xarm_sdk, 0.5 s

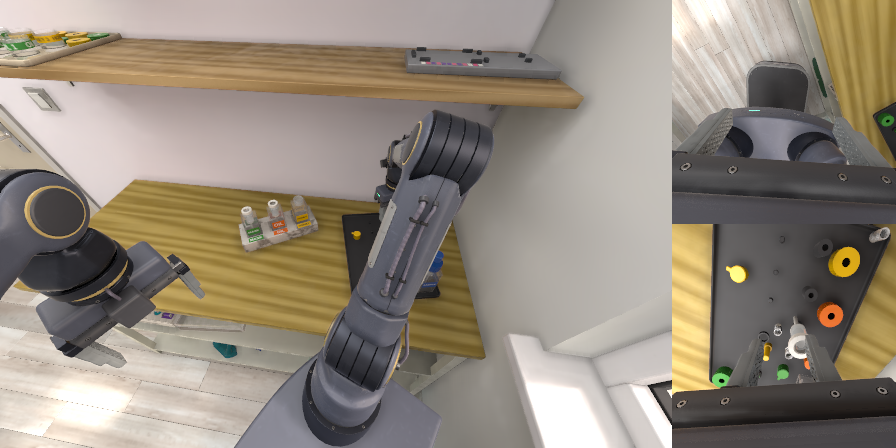R 205 -618 164, 0 0 -100, -52 -85 0, 45. L 308 -25 369, 0 0 -100, 0 -100 0, 110. Base. Head -54 47. Camera 18 -66 729, 40 -55 -74, -81 -59 0
right.set_servo_cartesian([205.3, -618.0, 163.7, -179.9, -0.2, -31.6])
right.set_gripper_position(348)
left.set_servo_cartesian([307.8, -25.2, 368.6, -179.9, 0.1, 0.0])
left.set_gripper_position(850)
base.move(0.0, 0.0, 0.0)
head.move(-53.9, 47.4)

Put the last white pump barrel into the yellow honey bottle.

right.set_servo_cartesian([179.5, -630.0, 157.2, -180.1, -0.1, -31.6])
left.set_servo_cartesian([307.7, -25.3, 368.7, -180.0, 0.0, 0.0])
base.move(-0.1, -0.2, 0.0)
head.move(-53.8, 47.4)
